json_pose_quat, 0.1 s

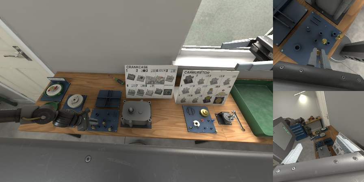R 411 -291 549, 10 97 -24, 99 -13 -8, 110. L 311 295 63, 19 -44 -88, -92 -40 0, 12. Base. Head 3 56. Camera 121 4 750, 56 3 -83, 5 -100 0
{"right": {"position": [0.411, -0.291, 0.549], "rotation": [0.431, -0.607, -0.501, -0.441], "gripper": 0.110}, "left": {"position": [0.311, 0.295, 0.063], "rotation": [0.134, 0.810, -0.533, 0.205], "gripper": 0.012}, "base": [0.000, 0.000, 0.000], "head": [0.051, 0.979]}

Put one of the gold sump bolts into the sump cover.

{"left": {"position": [0.310, 0.295, 0.101], "gripper": 0.000}, "head": [0.050, 0.978]}
